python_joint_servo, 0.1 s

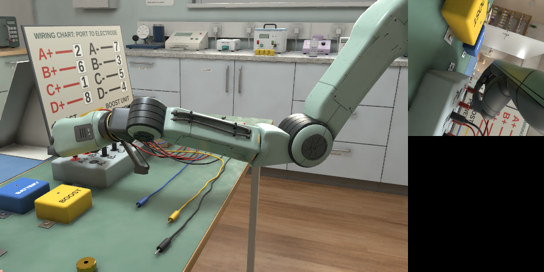R joints -31 27 80 -49 -51 -28, 789 230 802, 66 -66 -36, 71 71 -1, 0, tips 21 43 128, 25 66 131, 8 54 76, -14 51 67. Torso joints 463. Base. Camera 235 881 1084, 31 -90 -30, -94 -33 1
arm.servo_j([-0.548, 0.479, 1.391, -0.855, -0.882, -0.493])
arm.gripper.move(0.000)
arm.move_thumb(0.021, 0.043, 0.128)
arm.move_index(0.025, 0.066, 0.131)
arm.move_middle(0.008, 0.054, 0.076)
arm.move_ring(-0.014, 0.051, 0.067)
torso.move(0.463)
base.move(0.000, 0.000, 0.000)

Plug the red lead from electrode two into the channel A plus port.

arm.servo_j([-0.545, 0.473, 1.373, -0.865, -0.868, -0.477])
arm.move_thumb(0.024, 0.060, 0.119)
arm.move_index(0.029, 0.049, 0.120)
arm.move_ring(-0.013, 0.051, 0.067)
